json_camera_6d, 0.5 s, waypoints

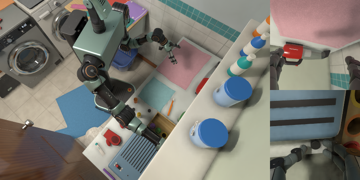R 233 431 1053, 17 42 89, 62 -75 23, 32, tips 0 -25 146, 12 24 146, -12 24 147. L 325 -275 1201, 72 47 51, 33 -88 35, 126, tips 0 75 145, 12 -74 147, -12 -74 147. Base. Camera 2033, 0 -37 -93
{"right": {"position": [0.233, 0.431, 1.053], "rotation": [-0.762, -0.517, 0.390, 0.624, -0.747, 0.229], "gripper": 0.032, "thumb": [0.000, -0.025, 0.146], "index": [0.012, 0.024, 0.146], "middle": [-0.012, 0.024, 0.147]}, "left": {"position": [0.325, -0.275, 1.201], "rotation": [-0.609, 0.087, 0.789, 0.325, -0.879, 0.348], "gripper": 0.126, "thumb": [0.000, 0.075, 0.145], "index": [0.012, -0.074, 0.147], "middle": [-0.012, -0.074, 0.147]}, "base": [0.000, 0.000, 0.000]}

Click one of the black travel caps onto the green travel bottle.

{"right": {"position": [0.234, 0.434, 1.058], "rotation": [-0.762, -0.514, 0.393, 0.622, -0.749, 0.227], "gripper": 0.032, "thumb": [0.000, -0.024, 0.146], "index": [0.012, 0.024, 0.146], "middle": [-0.012, 0.023, 0.147]}, "left": {"position": [0.325, -0.276, 1.201], "rotation": [-0.609, 0.087, 0.788, 0.325, -0.879, 0.349], "gripper": 0.126, "thumb": [0.000, 0.075, 0.145], "index": [0.012, -0.074, 0.147], "middle": [-0.012, -0.074, 0.147]}, "base": [0.000, 0.000, 0.000]}
